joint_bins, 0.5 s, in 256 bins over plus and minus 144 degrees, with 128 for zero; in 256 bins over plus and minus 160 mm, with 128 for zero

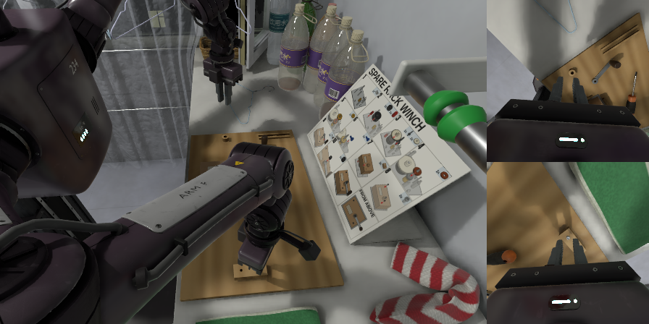R joints 115 43 -126 107 -67 12 2, 467 -220 69, 0 0 -100, -53 -85 0, 20. L joints 141 54 -139 121 -72 21 18, 415 270 156, 0 0 -100, 76 -65 0, 19. Torso joints 723. Base. Camera 411 -460 626, 6 69 -72, 100 -9 0

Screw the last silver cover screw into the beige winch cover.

128 129 128 128 128 128 126 45 128 128 128 128 128 128 128 43 127 128 128 128
